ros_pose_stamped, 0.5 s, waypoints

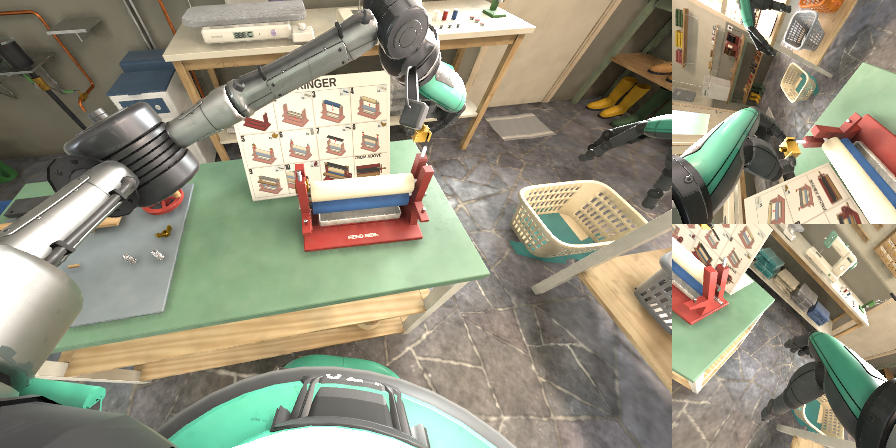R 465 -437 252, 0 1 -100, 93 36 0, 96, tips 15 -12 123, 21 106 124, 4 106 125, -13 107 122, -28 104 102. L 532 -109 277, 41 8 -91, -17 99 1, 13, tips 15 -27 124, 16 -66 125, 6 -45 63, -10 -42 56, -22 -42 51. Base. Head 6 50. Camera 113 8 546, 57 7 -82, 11 -99 -1
right_pose: {position: {x: 0.4648, y: -0.4371, z: 0.2521}, orientation: {x: -0.566, y: -0.824, z: -0.004, w: 0.005}}
right_gripper: {position: 0.0960}
right_thumb: {thumb_x: 0.0150, thumb_y: -0.0121, thumb_z: 0.1231}
right_index: {index_x: 0.0211, index_y: 0.1057, index_z: 0.1242}
right_middle: {middle_x: 0.0040, middle_y: 0.1063, middle_z: 0.1253}
right_ring: {ring_x: -0.0125, ring_y: 0.1067, ring_z: 0.1216}
right_little: {little_x: -0.0281, little_y: 0.1044, little_z: 0.1022}
left_pose: {position: {x: 0.5318, y: -0.1090, z: 0.2771}, orientation: {x: -0.081, y: 0.974, z: 0.023, w: 0.210}}
left_gripper: {position: 0.0135}
left_thumb: {thumb_x: 0.0149, thumb_y: -0.0269, thumb_z: 0.1239}
left_index: {index_x: 0.0156, index_y: -0.0660, index_z: 0.1248}
left_middle: {middle_x: 0.0065, middle_y: -0.0448, middle_z: 0.0626}
left_ring: {ring_x: -0.0101, ring_y: -0.0422, ring_z: 0.0561}
left_little: {little_x: -0.0218, little_y: -0.0418, little_z: 0.0513}
base: {forward: 0.0000, left: 0.0000, turn_left: 0.000}
head: {pan: 0.106, tilt: 0.871}

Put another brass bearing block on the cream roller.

right_pose: {position: {x: 0.4645, y: -0.4364, z: 0.2526}, orientation: {x: -0.566, y: -0.824, z: -0.005, w: 0.005}}
right_thumb: {thumb_x: 0.0149, thumb_y: -0.0120, thumb_z: 0.1231}
right_ring: {ring_x: -0.0126, ring_y: 0.1067, ring_z: 0.1216}
left_pose: {position: {x: 0.5470, y: -0.1462, z: 0.2202}, orientation: {x: -0.105, y: 0.971, z: 0.027, w: 0.214}}
left_gripper: {position: 0.0000}
left_thumb: {thumb_x: 0.0163, thumb_y: -0.0462, thumb_z: 0.1187}
left_index: {index_x: 0.0185, index_y: -0.0461, index_z: 0.1180}
left_ring: {ring_x: -0.0106, ring_y: -0.0417, ring_z: 0.0566}
left_little: {little_x: -0.0212, little_y: -0.0410, little_z: 0.0518}
base: {forward: 0.0000, left: -0.0001, turn_left: -0.001}
